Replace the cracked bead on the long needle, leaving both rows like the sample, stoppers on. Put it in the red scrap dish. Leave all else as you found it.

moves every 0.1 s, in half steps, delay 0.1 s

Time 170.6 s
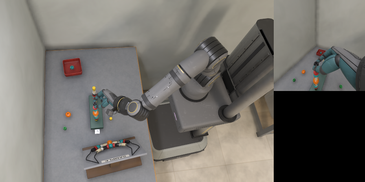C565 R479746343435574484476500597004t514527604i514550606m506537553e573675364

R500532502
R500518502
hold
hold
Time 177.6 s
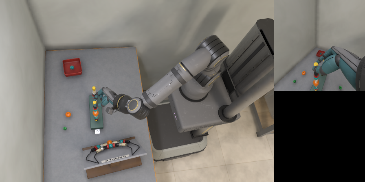C565 R479740343435574484476500597004t513526604i513547605m506538553e575673366

R500512502
R498510502
R498512500
R498512502
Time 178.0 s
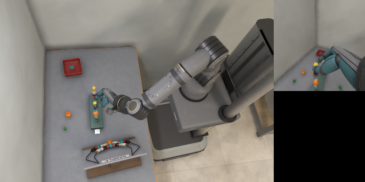C565 R479742343435574484476500597004t513526604i513547605m506538553e574674366

R500512502
hold
Rt503511497i502490497m500500499
Rt502510497i501492497
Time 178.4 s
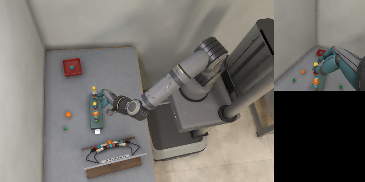C565 R479744343435574484476500597004t513526604i513547605m506538553e574674365

Rt502506498i501495498
Rt501505499i501496499m500500501
Rt504494500i500503500m500500502
Rt504490501
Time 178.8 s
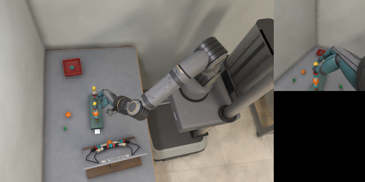C565 R479744343435574484476500597004t514526604i514548606m506538553e574674365

Rt503487502
Rt502487501i499503500
Rt502488500i501503500
Rt502489500i501503500
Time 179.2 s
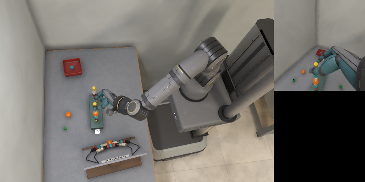C565 R479744343435574484476500597017t518514606i513551606m506538555e574674365

Rt502492500i501503500
Rt502494500i501503500
Rt502494500i501503500
Rt502494500
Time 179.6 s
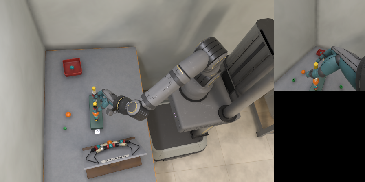C565 R479744343435574484476500597030t520504606i514554606m506538555e574674365

Rt503493499i502503500
Rt503491498
Rt504490497i502503500
Ri501503500
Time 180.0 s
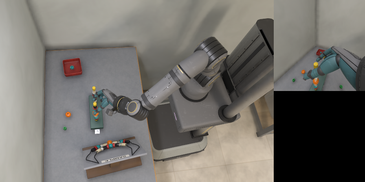C565 R479744343435574484476500597039t523496605i516557605m506538555e574674365

R498500502t515495496i501504500
R495498505509500495500t528499492
R491498509518500488500t527501492
R486498514527498481500t526503489
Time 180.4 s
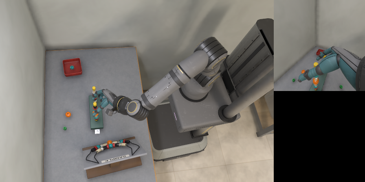C565 R479744344435575485476499597049t537488601i518561606m506538555e574674365

R484500516531498476500t524504487
R482502518533496476500t522504487
R482504516533496476500t519505486
R482510514533496476500t518507484
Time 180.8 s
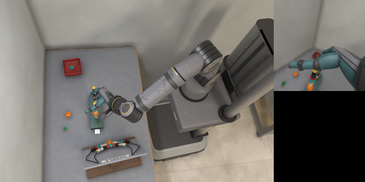C565 R476745347447585500473483595045t572492585i518562606m506538555e568677362

R482514514533498476500t517508482e470526470
R482518512533498476500t515508482
R482518512533496476500t513510479
R485520510533496476500t512511477
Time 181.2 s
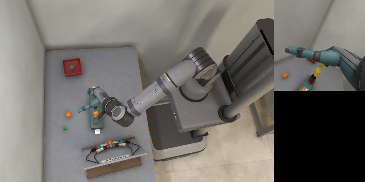C565 R474747349459590515469470590037t590500567i518562606m506538555e564681358

R487524510533496476500t509511476
R489532505533498476500t506509480
R492542503531498478500
R496544501522498485500
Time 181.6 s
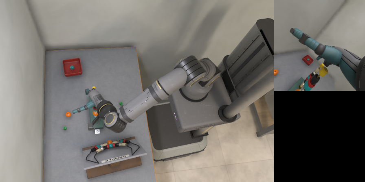C565 R472752351473590535461457581023t603514538i518562606m506538555e556689352

R498538502
R500522502
R500510502
hold
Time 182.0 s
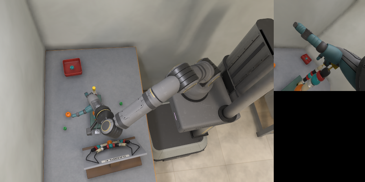C565 R472758351477588542458453578022t603515534i518562606m506538555e554692350

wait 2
R500500500
R500504500
R500512500
R500520502
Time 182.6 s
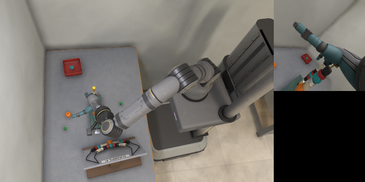C565 R472759351477588541458453578022t603515534i518562606m506538555e554692350

R498528502
R498534502
R498534502
hold
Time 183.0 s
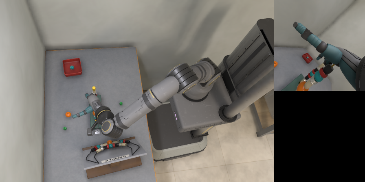C565 R472760351477589540458454578022t603515534i518562606m506538555e554693350

R496530501
hold
hold
hold
R496532503
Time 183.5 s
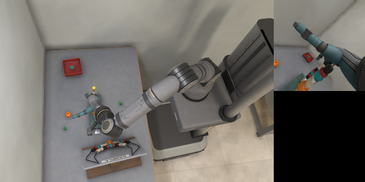C565 R472760351478590538458456579022t603515534i518562606m506538555e554693350

R496534503
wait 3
R498524504
R498510504
R498488504
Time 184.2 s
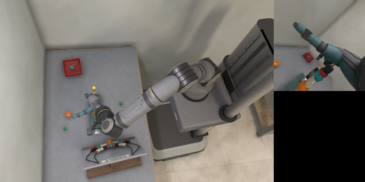C565 R472760351478590538457456579022t603515534i518562606m506538555e554692351

R498464504
R499448504497502510500
R504442502482502518500
R508452499471504522500
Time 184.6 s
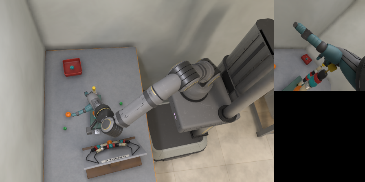C565 R472753351474590536460456580022t603515534i518562606m506538555e557689353

R511462495469504524500
R513472494467504524500
R515476492467504524500
R519478490467504524500
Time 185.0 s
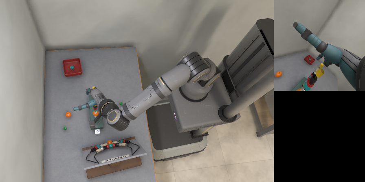C565 R474747349462590519467468589022t603515534i518562606m506538555e563682357

R520478488467504524500
R520480488467502524500
R520480488464502526500
R520480486465502524500
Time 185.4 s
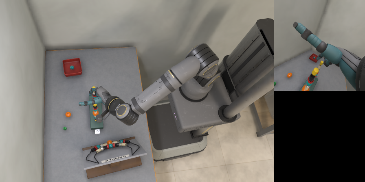C565 R477743347448586502473482595022t603515534i518562606m506538555e569677362

R520480486467504524500
R518482488469504522500
R515484490473504519500
R509490495482502512500
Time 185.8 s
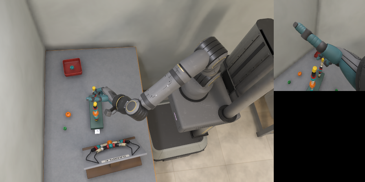C565 R480740344437576487476497597022t603515534i518562606m506538555e575673367

hold
R500500500
hold
hold
R498502502t491489526i495499500m499499508
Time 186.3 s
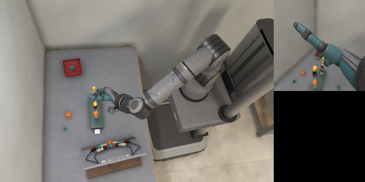C565 R481739343435574485477500597022t603515534i518562606m506538555e576673367

R496504501t473481548
R496506501t449482560
R494508499t427493549
R494510499t431503528
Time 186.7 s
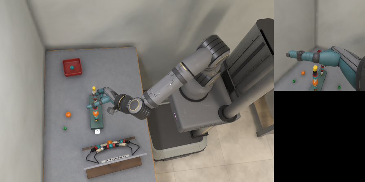C565 R480740343435574485477500597041t559495594i513561606m505536562e576673367

R494512499
R494516501t478510501
R494518501t493509500
R494520501t498508500
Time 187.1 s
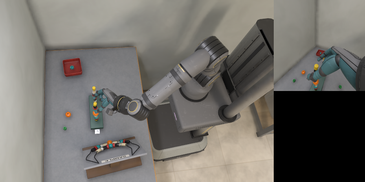C565 R479742343435575485477500597033t514503605i513561606m505537562e575673366

R496518501t499507500
R498514502t500507500
Rt500509500
Rt500504499i500492498
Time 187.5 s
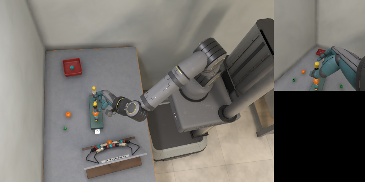C565 R479745343435575485477500597023t513513605i513561606m505537562e573674365

Rt501523494i503475492m500500498
Rt500503499i500499500m501500500
Ri500503501
Rt500495502i499507503m500500501
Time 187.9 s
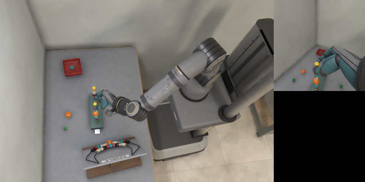C565 R479745343435575485477500597007t513524603i514551603m505536561e573674365

Rt500502500i500498500m500500499
Rt501509498i501492498m500500497
Rt500504500i500497500m500500501
Rt500503501i500498501
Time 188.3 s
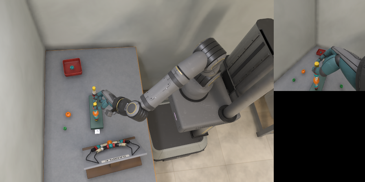C565 R479745343435575485477500597005t513526603i514550604m506536560e573674365

hold
Rt499502501i500497501
Rt499504500i500495500
Rt499505500i500494500
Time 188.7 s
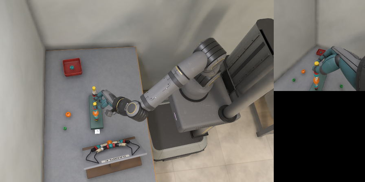C565 R479745343435575485477500597005t513526605i513550606m506536563e573674365

Rt500503499i500497499
Rt501507498i501493497m500500498
Rt501511496i502489495m500500497
Rt501512496i502488495
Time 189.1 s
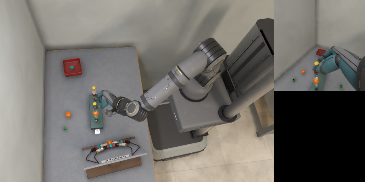C565 R479745343435575485477500597002t513527605i513548605m506537561e573674365

Rm500500497
R500498500i502489496m500500497
R500496500
Rm500500497
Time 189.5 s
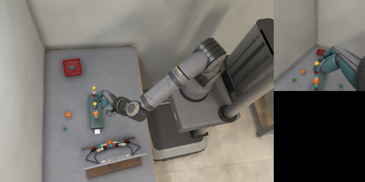C565 R479745343435575485477500597002t513528604i513548605m506537558e573674365

hold
R498498502
Rm500500498
hold
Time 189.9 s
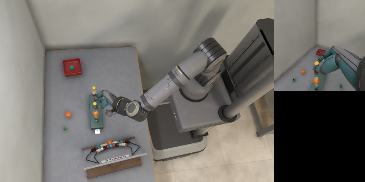C565 R479745343435575485477500597002t513528604i514548605m506537556e573674365

hold
R500496502t502511496m500500498
hold
hold
R500500500
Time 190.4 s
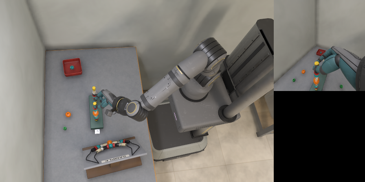C565 R479744343435575485477500597002t513528604i514548605m506537553e573674365

R498504500
R500506500
R498506502
hold
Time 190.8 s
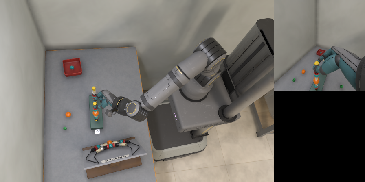C565 R479745343435574485477500597002t513528604i514548605m506537553e573674365

hold
R500500502
hold
Rt503496500i499503500m500501499
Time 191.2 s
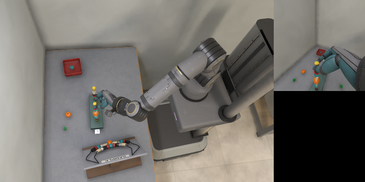C565 R479745343435574485477500597002t513528604i514548605m506537553e573674365

Rt503490501
Rt502487502
Rt502487502i500503500
Rt502487501
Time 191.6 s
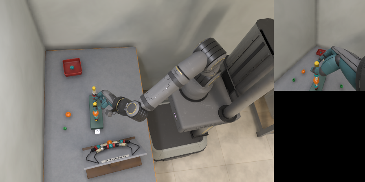C565 R479745343435575485477500597015t516516606i513551605m506538552e573674365

Rt502487500i501503500
Rt502489500i501503500
Rt502491500i501503500
Rt503492499i502503500
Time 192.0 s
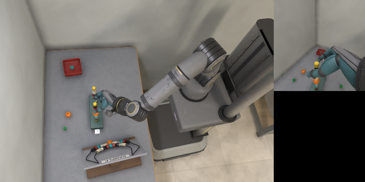C565 R479745343435575485477500597031t518503606i514555605m506538552e573674365

Rt503492499i502503500
Rt503491498i502503500
Rt503493498i502503500
Rt503492498i502503500
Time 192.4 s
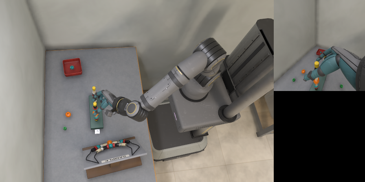C565 R479745343435575485477500597040t521495605i516558605m506538552e573674365

Rt503495498i501504500
Rt517496496i501503500
R495496505509498495500t526499494
R491494511518498488500
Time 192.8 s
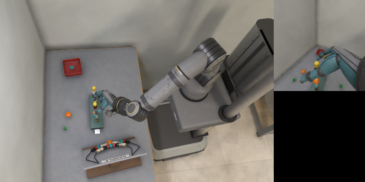C565 R479745343435575485477500597048t531489602i518561605m506538552e573674365

R488494517527498481500t523502491
R485496520531498476500t525504488
R486500518534496474500t523504487
R484504518534496474500t520504487e475520475
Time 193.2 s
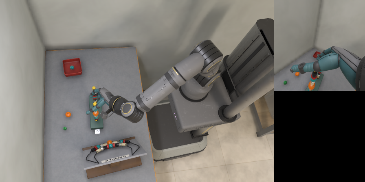C565 R477745346446584498474485595046t566491589i518562605m506538552e569676363

R482508516533496476500t520506484
R482512514533496476500t518507483
R482516514533498476500t518509480
R482520512533498476500t516512476
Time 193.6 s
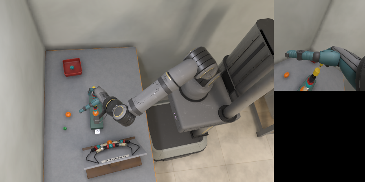C565 R474747349459590515468471590039t588499569i518562605m506538552e564681358

R485522510533498476500t514512475
R487524508533496478500t511514472
R491532505533496478500
R494542503531496480500t503506489
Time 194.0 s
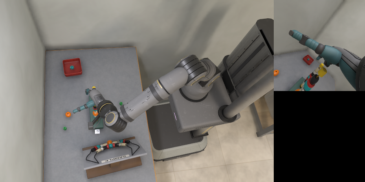C565 R472751351472590533462458582023t603514538i518562605m506538552e558687353

R496544501522498485500
R500536502
R501522504
hold
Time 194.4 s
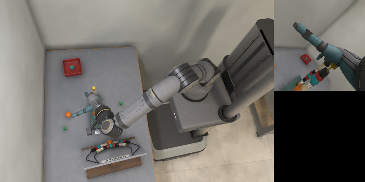C565 R472757352477588542458453578021t604516535i518562605m506538552e555692350

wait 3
R500500500
R500504500
R498512500
R498522502
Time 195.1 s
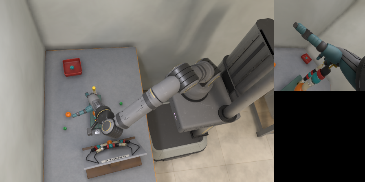C565 R472758352477588541458453578021t604516535i518562605m506538552e555692350

R498528502
R498534502
R498534502
hold
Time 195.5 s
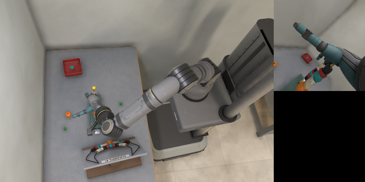C565 R472760351477589540458454578021t604516535i518562605m506538552e554693350

hold
R498530504
hold
R498528504
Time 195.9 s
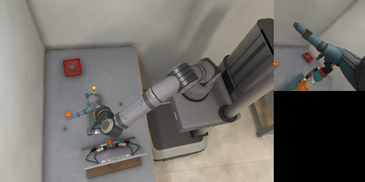C565 R472760351478590539458456579021t604516535i518562605m506538552e554693350

R498520504
R498506504
R498486504
R496464503503500504500
R498448502493500511500
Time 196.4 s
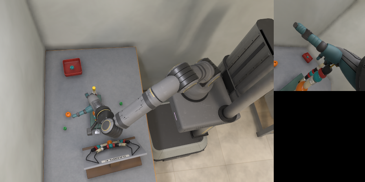C565 R472759351478589540458455579021t604516535i518562605m506538552e554692350

R504442501480502518500
R508452499471502522500
R510464497469504524500
R513472494469504524500
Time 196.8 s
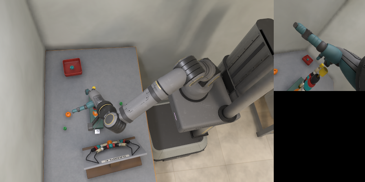C565 R473749351468591527464462585021t604516535i518562605m506538552e560685355

R517476490467504524500
R520478488467502524500
R520480488467502524500
R520480488467504524500
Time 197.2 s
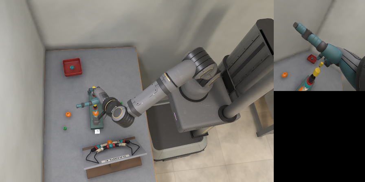C565 R475746348456589512470473591021t604516535i518562605m506538552e565680359

R520480488467504524500
R520480488465504524500
R520480488467502524500
R518482488469502522500
